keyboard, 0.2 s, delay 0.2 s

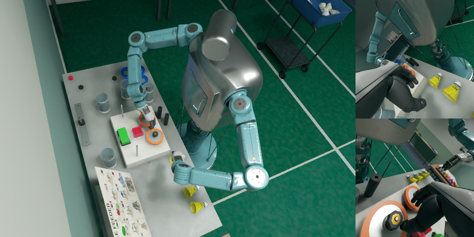R -7 1200 689, 0 100 -1, 63 -1 -77, 51, tips 17 9 125, 21 75 126, 4 74 125. L 144 1108 409, 0 100 1, 13 1 -99, 41, tips 15 -19 124, 21 -75 126, 4 -74 125. Base. Camera 1330, 11 85 52, 99 -13 0

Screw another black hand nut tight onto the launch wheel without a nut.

R> a3 w18 x8 thumb -6 9 0
